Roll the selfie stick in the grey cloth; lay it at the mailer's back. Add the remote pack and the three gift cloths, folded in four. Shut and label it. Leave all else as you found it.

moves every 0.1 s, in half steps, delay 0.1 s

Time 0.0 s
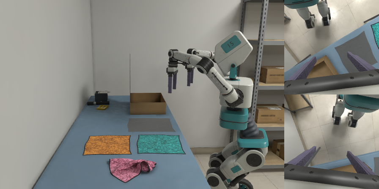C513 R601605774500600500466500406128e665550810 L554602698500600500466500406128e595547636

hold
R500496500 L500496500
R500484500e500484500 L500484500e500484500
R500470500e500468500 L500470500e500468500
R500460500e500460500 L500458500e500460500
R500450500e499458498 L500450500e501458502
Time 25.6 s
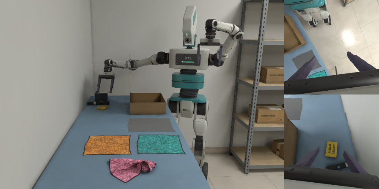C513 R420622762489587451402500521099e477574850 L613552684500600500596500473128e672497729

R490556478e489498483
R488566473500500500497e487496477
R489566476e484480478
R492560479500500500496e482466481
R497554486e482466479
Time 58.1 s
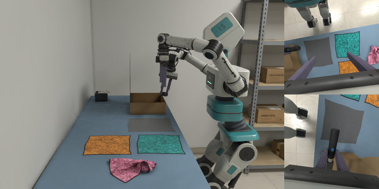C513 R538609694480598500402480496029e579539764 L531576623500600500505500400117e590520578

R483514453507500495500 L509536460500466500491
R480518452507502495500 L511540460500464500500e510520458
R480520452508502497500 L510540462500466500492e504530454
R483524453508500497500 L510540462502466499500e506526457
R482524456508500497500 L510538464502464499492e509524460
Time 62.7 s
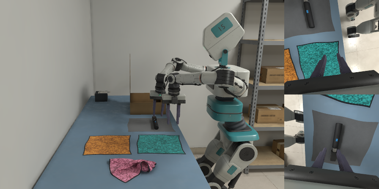C513 R529638669496599510400496497042e563554733 L545630605500600503600500503043e592550549

R548502572482498492500 L505540588504498500500e450494544
R546512560487500494500 L506540581504498500500e452498548
R541526549492500496500 L504542575
R533536539495500498500 L504540563
R526540529 L503536548
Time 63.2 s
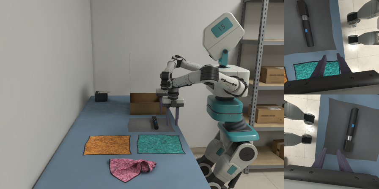C513 R542641686499600497400499496042e569555757 L547642628500600505600499504043e578550563

R516536515497500499500 L500532528
R506530504 L499528509
R501526502 L500526500
R500522500 L499524498
R500518500 L499516498
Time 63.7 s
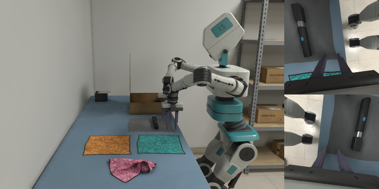C513 R545650689500600495400500496042e569560759 L547650633500600505600499504043e574554566

R500512500 L502510499
L502506499
R500502500
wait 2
R497506499 L499506498
R496508500 L497508499
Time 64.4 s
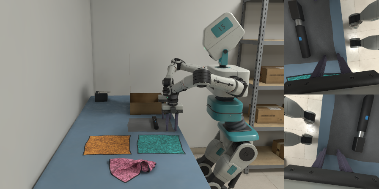C513 R545652689500600495400500496042e568560759 L547652633500600505600500504043e574554566

hold
R498508501
hold
hold
R498508501500500500492 L499508498500500500492
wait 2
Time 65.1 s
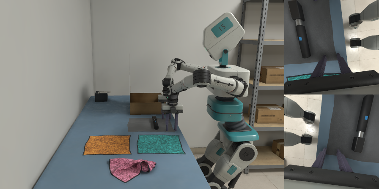C513 R544652689500600495400500496036e568560759 L547652633499600505600500504043e574554566

hold
hold
hold
R500508500499500498492 L499508498500500500492
hold
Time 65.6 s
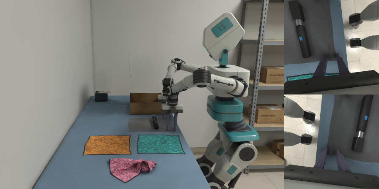C513 R544652688500600495400500496026e568561759 L546652633499600505600500504027e574554566

R501508502
R501508502500500500500
R501508502500500500492 L499508498499500498492
hold
hold
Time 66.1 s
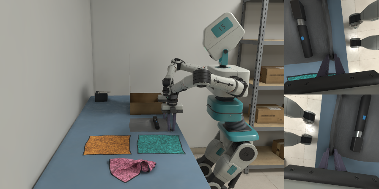C513 R544652688500600495400499496018e568561759 L546652633500600505600500504019e574554566

hold
R501508502499500498493 L502508499500500500492
hold
L501508497502500499503
hold
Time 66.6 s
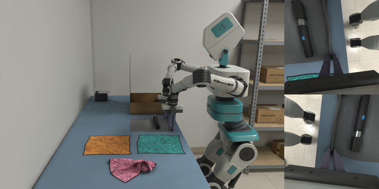C513 R544652688500600495400500496012e568561759 L546652633499600506600501504011e574554566

R501508502502500499495 L502508499499500498496
hold
R501508502500500500497
hold
hold
